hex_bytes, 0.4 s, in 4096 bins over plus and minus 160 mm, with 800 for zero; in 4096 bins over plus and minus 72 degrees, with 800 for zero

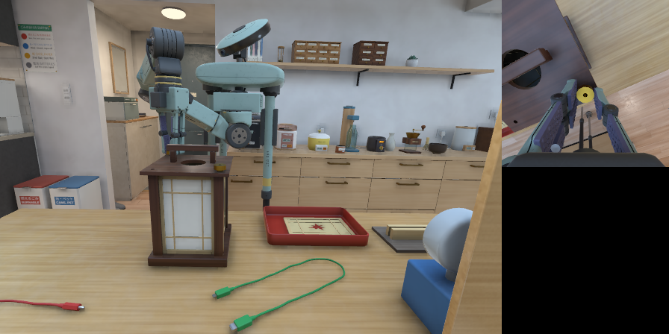R -204 113 657, 0 100 0, -90 0 43, 24. Base. Camera 1159, 1 24 97, 100 -3 0

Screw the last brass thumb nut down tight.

7FA8058027FA804DAFD84800800800
